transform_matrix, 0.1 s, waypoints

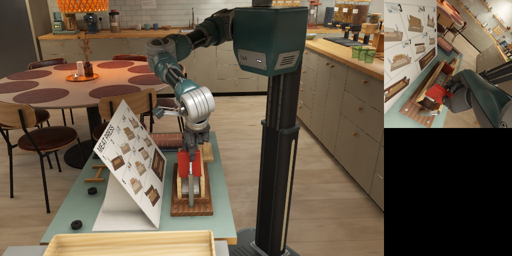R 423 105 168, 1 2 -100, -54 -84 -2, 8, tips 15 36 123, 24 59 125, 7 59 125, -10 43 56, -22 42 51. Base. Camera 913 835 622, -52 -77 -38, -82 57 -2
matrix: 0.843 -0.537 0.007 0.423 -0.537 -0.843 0.019 0.105 -0.004 -0.020 -1.000 0.168; gripper: 0.008; thumb: 0.015 0.036 0.123; index: 0.024 0.059 0.125; middle: 0.007 0.059 0.125; ring: -0.010 0.043 0.056; little: -0.022 0.042 0.051
base: 0.000 0.000 0.000

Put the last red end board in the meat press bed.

matrix: 0.844 -0.536 0.029 0.420 -0.537 -0.844 0.004 0.107 0.022 -0.019 -1.000 0.163; gripper: 0.000; thumb: 0.015 0.048 0.119; index: 0.023 0.055 0.124; middle: 0.006 0.052 0.122; little: -0.021 0.041 0.051
base: 0.000 0.000 0.001
